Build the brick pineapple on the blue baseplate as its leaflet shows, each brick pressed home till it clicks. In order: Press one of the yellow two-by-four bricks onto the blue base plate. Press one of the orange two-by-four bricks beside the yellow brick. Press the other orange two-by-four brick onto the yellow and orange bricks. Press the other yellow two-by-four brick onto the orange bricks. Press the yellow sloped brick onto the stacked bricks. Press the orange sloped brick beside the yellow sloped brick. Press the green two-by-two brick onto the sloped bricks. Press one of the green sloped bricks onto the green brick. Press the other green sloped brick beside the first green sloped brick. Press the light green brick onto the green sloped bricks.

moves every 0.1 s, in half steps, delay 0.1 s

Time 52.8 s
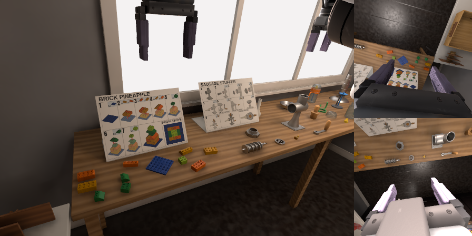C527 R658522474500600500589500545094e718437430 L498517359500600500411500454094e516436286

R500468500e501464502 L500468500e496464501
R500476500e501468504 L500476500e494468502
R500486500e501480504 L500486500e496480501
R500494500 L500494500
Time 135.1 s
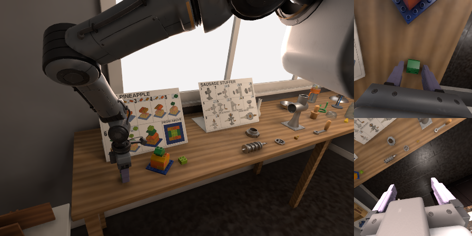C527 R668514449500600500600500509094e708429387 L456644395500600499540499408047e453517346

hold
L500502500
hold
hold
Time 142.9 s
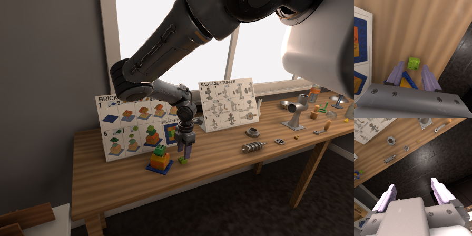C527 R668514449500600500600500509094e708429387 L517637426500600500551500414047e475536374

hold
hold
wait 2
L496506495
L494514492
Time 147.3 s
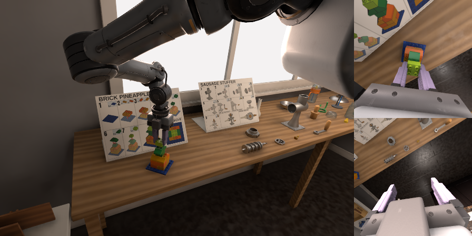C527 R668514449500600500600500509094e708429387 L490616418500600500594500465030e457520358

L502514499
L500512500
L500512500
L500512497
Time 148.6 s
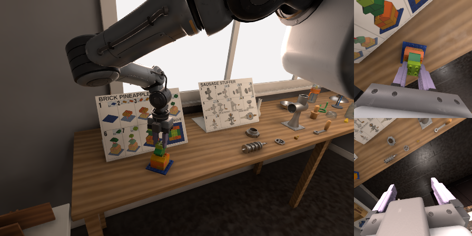C527 R668514449500600500600500509094e708429387 L490619418500600500594500465030e458522358

L500500500500500500534
hold
hold
hold
hold
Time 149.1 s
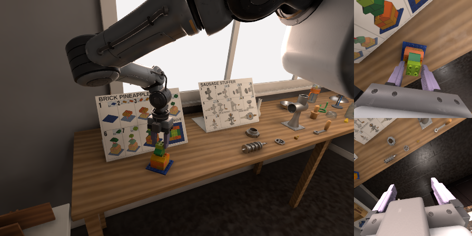C527 R668514449500600500600500509094e708429387 L490619418500600500594500465052e458522358

hold
L500490500
L500474500
L493460485
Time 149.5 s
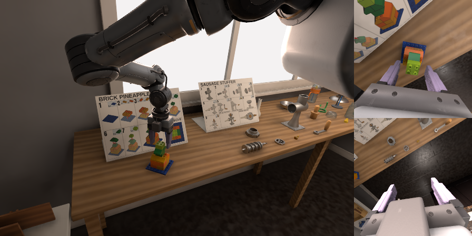C527 R668514449500600500600500509094e708429387 L491618418500600500594500465064e458521358

L485454456
L478462431
L473478419
L475488420
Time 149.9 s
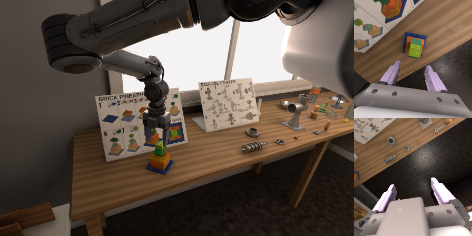C527 R668514449500600500600500509094e708429387 L487609407500600500594500465064e452513351

L479490435
L485492453
L489496468
L494498479
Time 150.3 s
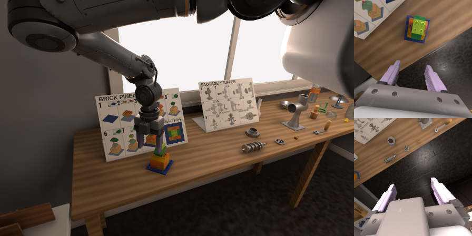C527 R668514449500600500600500509094e708429387 L483607394500600500594500465064e447500342

L495500491
L499500496
hold
hold
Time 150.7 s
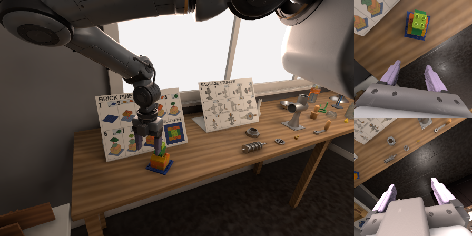C527 R668514449500600500600500509094e708429387 L482607392500600500594500465064e447498340

hold
hold
hold
hold
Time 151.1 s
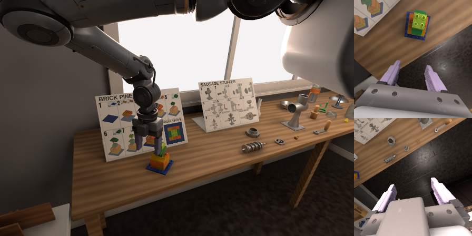C527 R668514449500600500600500509094e708429387 L482607392500600500594500465064e447498340

hold
hold
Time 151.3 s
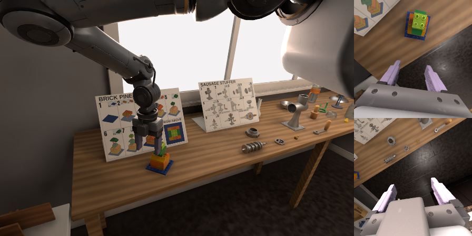C527 R668514449500600500600500509094e708429387 L482607392500600500594500465064e447498340

hold
hold
hold
hold
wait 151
done
